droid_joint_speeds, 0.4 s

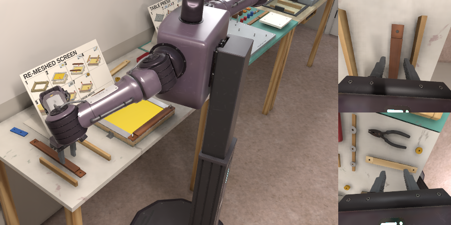R joints 74 123 -94 125 -71 -2 -4, 200 -494 165, 0 1 -100, -100 -9 0, 42. L joints 65 57 -92 103 -70 -18 118, 407 255 49, 0 0 -100, 27 96 0, 43. Torso joints 823. Base. Camera -291 1163 1131, 25 -75 -61, -93 -37 7

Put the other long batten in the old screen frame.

[0.00, 0.00, 0.00, 0.00, 0.00, 0.00, 0.00, 0.62, -0.14, -0.08, -0.05, -0.18, 0.20, -0.06, -0.14, 0.61, 0.000, 0.000, 0.000, 0.000]
